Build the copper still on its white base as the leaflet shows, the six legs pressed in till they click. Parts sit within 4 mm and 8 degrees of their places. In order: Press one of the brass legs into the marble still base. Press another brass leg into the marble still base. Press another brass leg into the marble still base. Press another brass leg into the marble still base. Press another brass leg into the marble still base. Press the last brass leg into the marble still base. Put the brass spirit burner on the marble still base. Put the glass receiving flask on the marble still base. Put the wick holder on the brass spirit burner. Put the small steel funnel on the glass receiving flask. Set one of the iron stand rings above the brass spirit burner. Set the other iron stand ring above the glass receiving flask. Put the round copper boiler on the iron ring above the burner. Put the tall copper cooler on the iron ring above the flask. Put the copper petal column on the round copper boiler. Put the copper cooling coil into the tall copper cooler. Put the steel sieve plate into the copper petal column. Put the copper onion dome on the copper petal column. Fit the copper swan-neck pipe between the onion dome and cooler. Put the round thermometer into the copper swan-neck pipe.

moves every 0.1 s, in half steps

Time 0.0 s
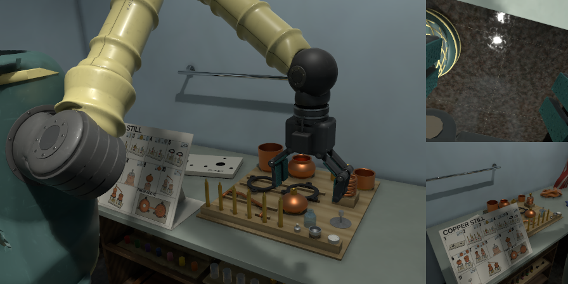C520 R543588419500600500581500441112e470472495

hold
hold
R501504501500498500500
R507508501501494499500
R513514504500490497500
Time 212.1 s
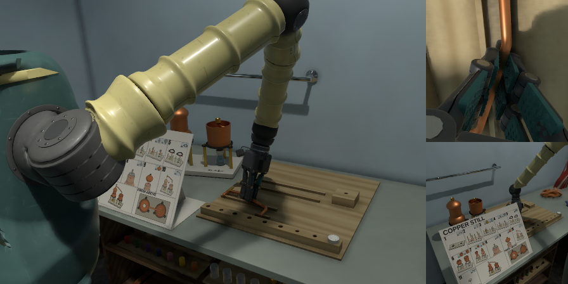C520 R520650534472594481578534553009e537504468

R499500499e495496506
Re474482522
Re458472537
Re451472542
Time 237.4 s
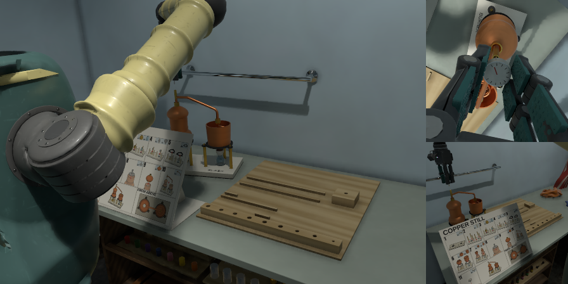C520 R456561619500600500530500595027e494500505

R501506496e510506498
R501508496
R501510499
R500512500
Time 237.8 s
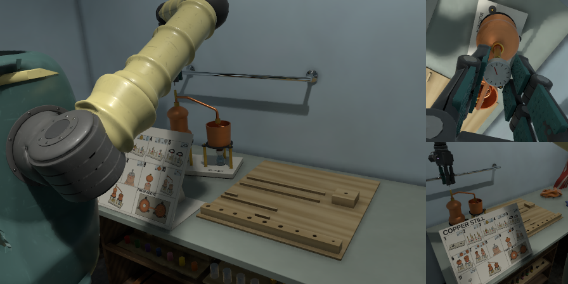C520 R457563619500600500530500595027e495501505

R500512500
R500510500
R500510500
R500510500
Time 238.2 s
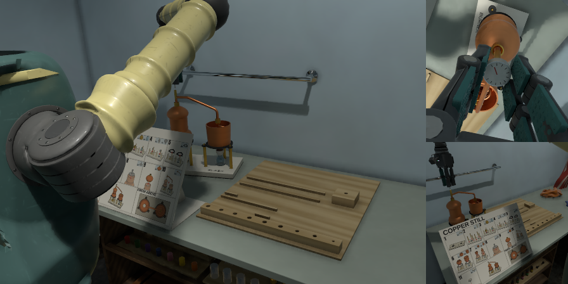C520 R457566619500600500530500595027e496502505

R500510500
R499510499
R499510499
R500510500
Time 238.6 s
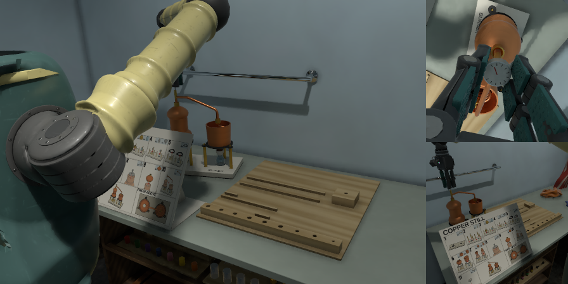C520 R457568619500600500530500595027e496503505

R500512500
R500512500
R500510500
R500510500
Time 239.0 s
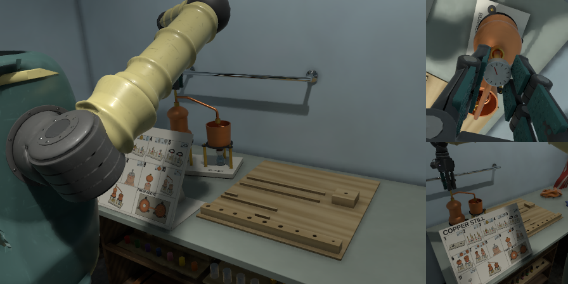C520 R457570619500600500530500595027e496504505

R500510500
R500506500
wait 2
R500500500
hold
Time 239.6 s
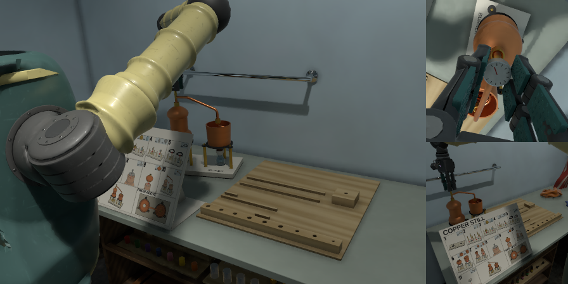C520 R457571619500600500530500595027e496504505

hold
hold
R500500500500500500515
hold
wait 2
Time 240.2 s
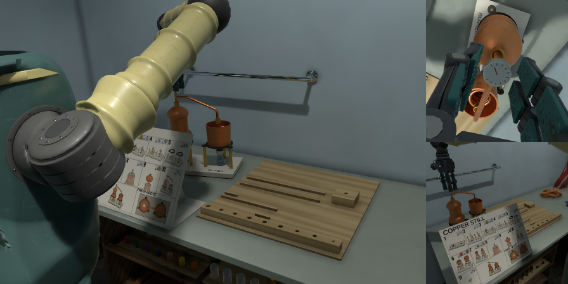C520 R457572619500600500530500595042e496504505

hold
hold
R503482500500500500536
R510462498
R529452489
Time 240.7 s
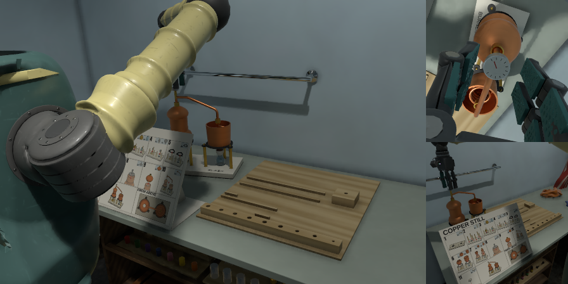C520 R458568619500600500531500595060e496502505

R550452481
R573460477e542488466
R580470475e548494465
R567480477
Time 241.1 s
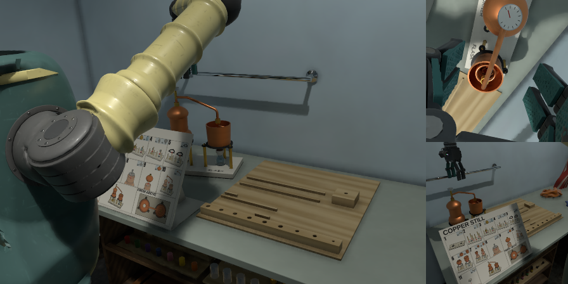C520 R472559614500600500530500595078e504499498

R545484484
R522490493
hold
hold
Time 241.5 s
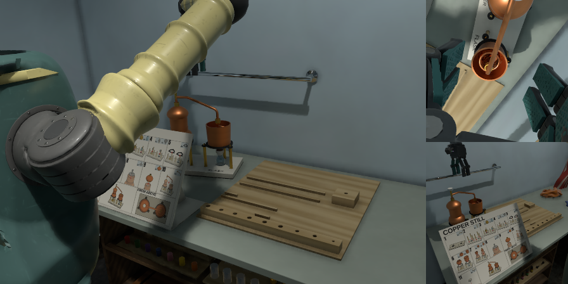C520 R478557612500600500530500595078e507498495

hold
R499500499
hold
hold
R499500499
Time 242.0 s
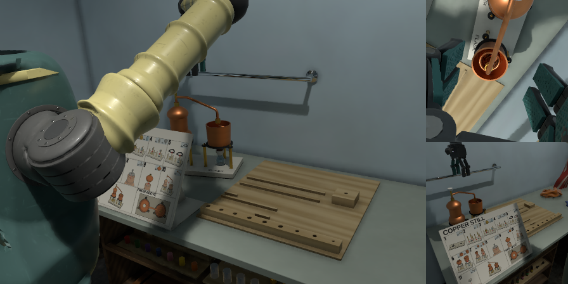C520 R478557612500600500530500595078e507498495

hold
hold
R500500500
hold
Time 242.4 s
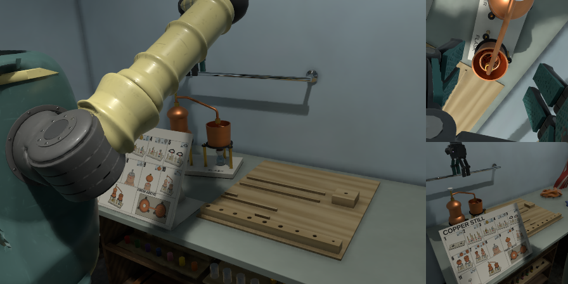C520 R478557612500600500530500595078e507498495

hold
hold
hold
hold
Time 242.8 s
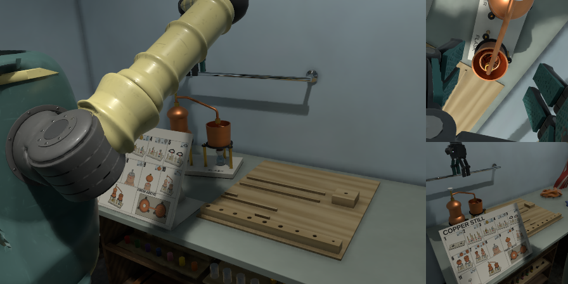C520 R478557612500600500530500595078e507498495

done
